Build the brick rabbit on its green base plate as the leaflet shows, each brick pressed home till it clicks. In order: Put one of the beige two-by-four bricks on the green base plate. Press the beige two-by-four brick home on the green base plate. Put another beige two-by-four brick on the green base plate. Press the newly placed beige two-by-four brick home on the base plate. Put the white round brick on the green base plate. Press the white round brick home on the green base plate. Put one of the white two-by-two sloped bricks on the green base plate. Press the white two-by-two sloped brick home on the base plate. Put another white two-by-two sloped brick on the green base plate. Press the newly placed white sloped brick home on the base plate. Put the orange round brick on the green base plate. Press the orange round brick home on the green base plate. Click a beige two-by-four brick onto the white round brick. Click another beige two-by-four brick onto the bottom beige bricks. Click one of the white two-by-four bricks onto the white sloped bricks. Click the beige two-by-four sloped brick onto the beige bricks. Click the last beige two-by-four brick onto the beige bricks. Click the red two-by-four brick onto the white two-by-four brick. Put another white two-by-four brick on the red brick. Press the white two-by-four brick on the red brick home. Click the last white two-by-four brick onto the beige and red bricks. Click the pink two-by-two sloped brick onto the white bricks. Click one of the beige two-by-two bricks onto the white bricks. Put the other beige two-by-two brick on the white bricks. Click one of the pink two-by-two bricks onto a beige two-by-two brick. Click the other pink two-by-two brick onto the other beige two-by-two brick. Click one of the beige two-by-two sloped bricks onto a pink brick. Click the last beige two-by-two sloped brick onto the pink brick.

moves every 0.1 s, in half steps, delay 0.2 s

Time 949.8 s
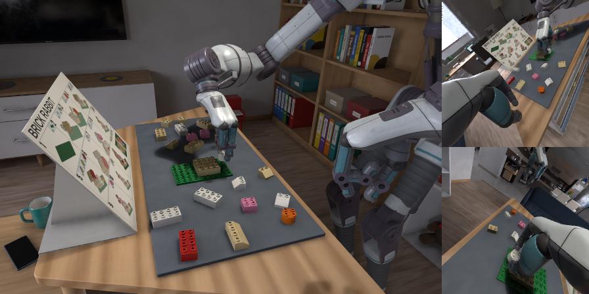C528 R504602434502600497536496407013t521534653i523579655m509555579e543565556 L561573351500600500598500478003t521459653i524425655m508446593e688483307

R497522501
R497516501
R496508503
R496504503501500503500
R497502501
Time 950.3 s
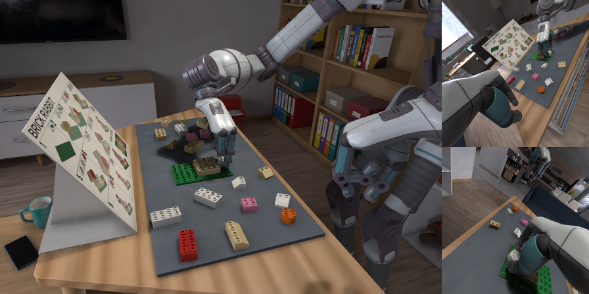C528 R504606435502600497536496407014t522534653i523579655m509556578e544566556 L561573351500600500598500478003t521459653i524425655m508446593e688483307

R498502495
R500502491
R499502497
R497502505t501519495
R499502502
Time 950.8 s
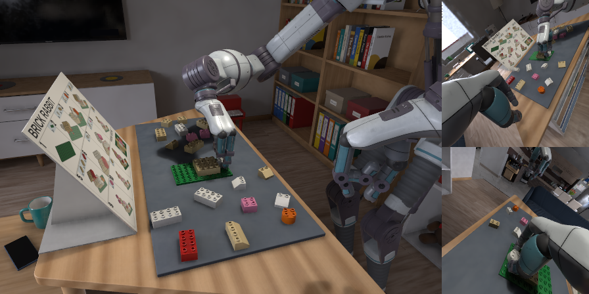C528 R504607434501600497536497407014t523533653i523579655m509556578e544566556 L561573351500600500598500478003t521459653i524425655m508446593e688483307

R500502496
R502502497
R500502500
R501506503
R502510501
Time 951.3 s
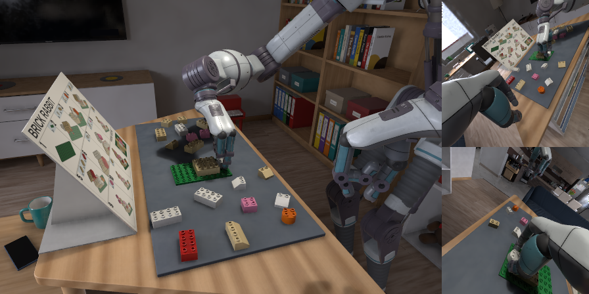C528 R503607434501600497536497407014t523533653i523579655m509556578e544566556 L561573351500600500598500478003t521459653i524425655m508446593e688483307

R500514500
R500516500
hold
hold
R500508500t501524493i504477492
